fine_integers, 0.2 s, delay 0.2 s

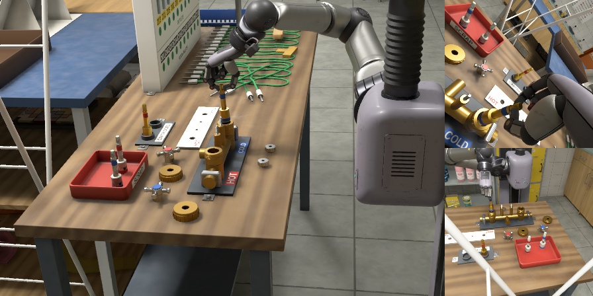R 428 -225 953, 0 0 -100, 99 -11 0, 1, tips 15 29 90, 16 46 92, 6 38 53, -8 36 47. Base. Camera 168 1147 1495, 17 -88 -44, -99 -16 -6
42838,-22495,95255,-23334,-20974,-38,75,1455,2856,9041,1551,4595,9200,552,3787,5263,-824,3571,4696,0,0,0

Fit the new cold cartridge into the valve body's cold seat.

42803,-22502,94323,-23328,-20972,-45,0,1564,4006,8511,1768,3488,8544,553,3790,5256,-822,3575,4689,-6,-9,0
